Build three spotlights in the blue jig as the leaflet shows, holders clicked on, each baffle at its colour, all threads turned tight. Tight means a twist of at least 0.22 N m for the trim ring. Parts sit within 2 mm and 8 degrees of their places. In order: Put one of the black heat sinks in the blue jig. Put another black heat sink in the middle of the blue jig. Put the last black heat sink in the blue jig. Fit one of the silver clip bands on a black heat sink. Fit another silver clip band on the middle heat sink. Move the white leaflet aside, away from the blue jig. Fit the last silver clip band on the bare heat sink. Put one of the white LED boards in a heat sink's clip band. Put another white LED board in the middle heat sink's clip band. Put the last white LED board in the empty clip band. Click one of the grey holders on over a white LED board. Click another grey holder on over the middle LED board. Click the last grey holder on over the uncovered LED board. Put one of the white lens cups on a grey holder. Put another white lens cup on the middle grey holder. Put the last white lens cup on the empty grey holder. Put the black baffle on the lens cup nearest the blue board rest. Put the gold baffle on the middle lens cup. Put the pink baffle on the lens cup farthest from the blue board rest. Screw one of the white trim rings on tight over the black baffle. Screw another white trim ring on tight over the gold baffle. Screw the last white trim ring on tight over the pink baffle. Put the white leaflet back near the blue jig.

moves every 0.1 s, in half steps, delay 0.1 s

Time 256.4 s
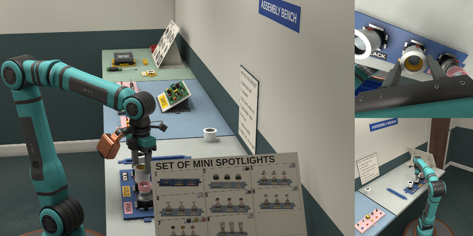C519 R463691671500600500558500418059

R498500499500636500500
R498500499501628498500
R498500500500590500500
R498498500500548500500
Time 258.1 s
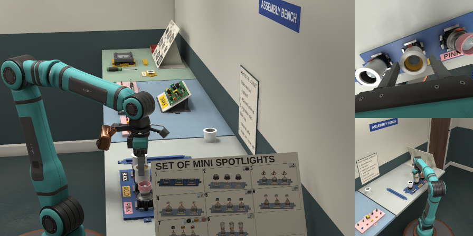C519 R463691671500600500512500401070

R500498500498364500500
R497498501498362499500
R497498500500362500500
R497498500500362500500
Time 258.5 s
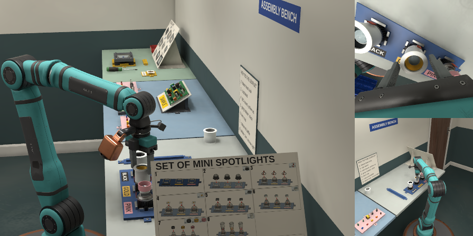C519 R463691671500600500581500441070

R498498501500364500500
R498498501499364498500
R498498500500364498500
R498498500500364498500
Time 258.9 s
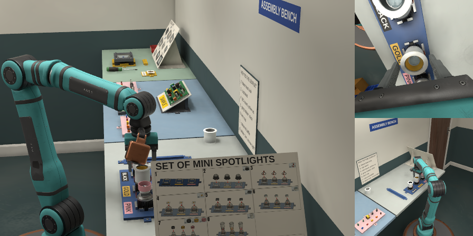C519 R463691671500600500598500520070

R498498499501362498500
R498498499498362499500
R497498500498364499500
R498498501500364500500
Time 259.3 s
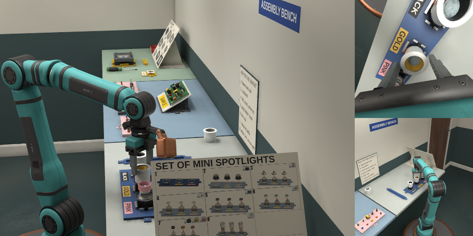C519 R463691671500600500542500591070

R498498501502364499500
R498498500502362500500
R498498500500364500500
R498498500500364500500
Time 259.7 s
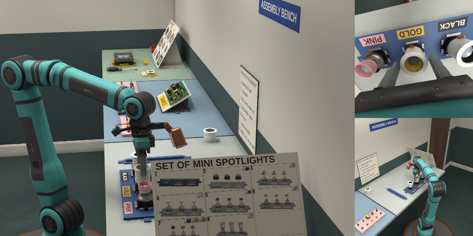C519 R463691671500600500462500593070

R498498499500364500500
R498498499500362500500
R497498500500362500500
R498498501500364500500
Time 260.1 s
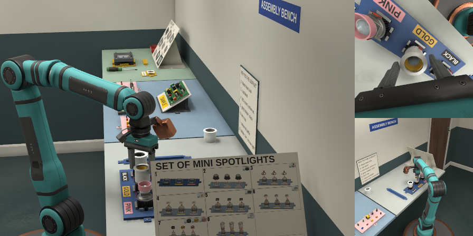C519 R463691671500600499410500544070

R498498501501364502500
R498498500500364502500
R498498500500362502500
R498498499500388500500
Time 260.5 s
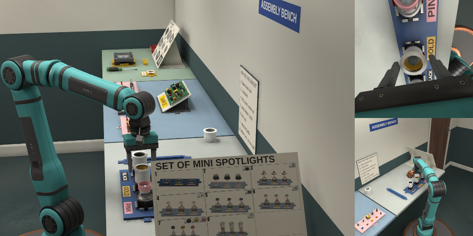C519 R463691671500600500407500464070

R498498499500432500500
R498500499500472500481
hold
R499502501500524500500
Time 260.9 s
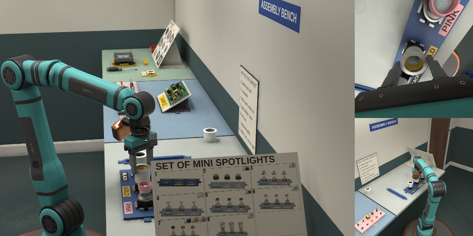C519 R463691671500600500429500430059

R499502501500570500500
R499502501501610501500
R497502500503630500500
R498502499501636498500
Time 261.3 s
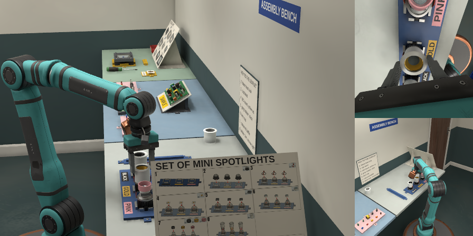C519 R463691671499600500406499466059

R498502500500638498500
R498502500500638498500
R498502500500638498500
R498500501499638498500
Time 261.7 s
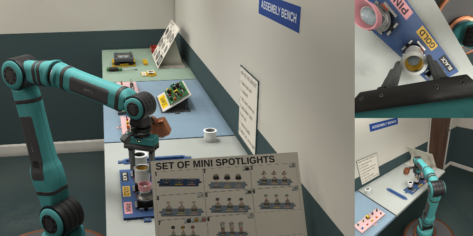C519 R463691671499600500411499545059

R497500499499640498500
R497500500499640499500
R497500501498640499500
R497500501498638499500
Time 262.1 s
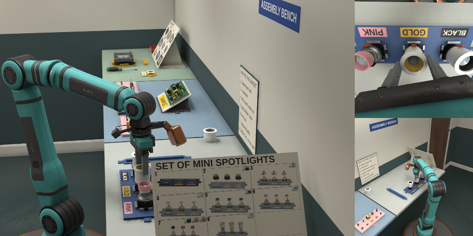C519 R463691671500600501484499599059

R498500500498638500500
R498500500498638500500
R498500500500638500500
R497500499498636501500
